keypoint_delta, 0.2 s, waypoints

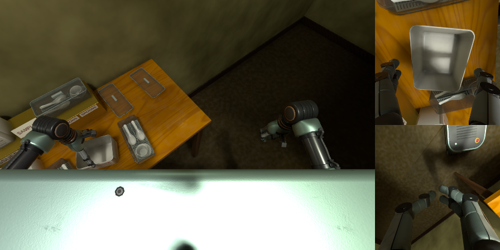R 361 688 253, 0 100 -1, -100 0 8, 5, tips 0 -11 145, 12 11 147, -12 11 147. L -436 711 210, 0 100 1, 32 1 -95, 126, tips 0 81 142, 12 -80 143, -12 -81 143. Base. Head 0 65. Camera 834, 0 91 42, 100 0 0

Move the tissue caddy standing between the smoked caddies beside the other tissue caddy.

R500500500496500501505500500t500500500i500500500m500500500 L496504497497499497504500500t500499500i500500500m500500500 B500500500
